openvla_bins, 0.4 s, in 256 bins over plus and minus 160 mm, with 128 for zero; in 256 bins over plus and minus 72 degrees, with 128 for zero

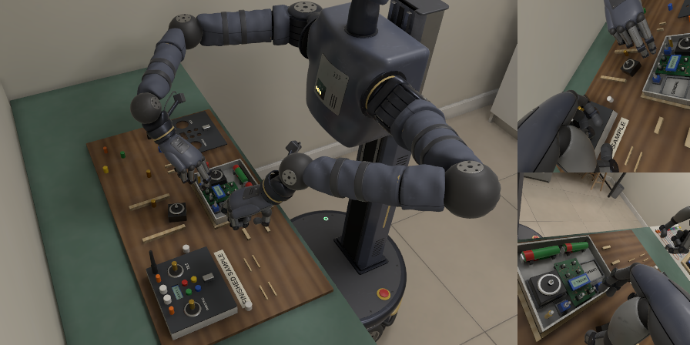R -171 16 1319, 0 71 70, 85 37 -37, 58, tips 15 10 124, 24 83 126, 7 83 125, -10 41 65, -22 39 59. L -26 115 1148, -1 72 69, 98 13 -12, 15, tips 17 -25 106, 17 -68 108, 6 -44 74, -10 -40 66, -21 -39 60. Base. Camera 1018, 1 -72 -69

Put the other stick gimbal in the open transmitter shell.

101 146 96 127 176 174 154 128 128 128 128 128 128 128 128 128 128 127 129 128 128 128 128 128 128 128 128 128 40 128 128 128 128 128 128 128 128 128 128 128 128 128 128 128 128 128 128
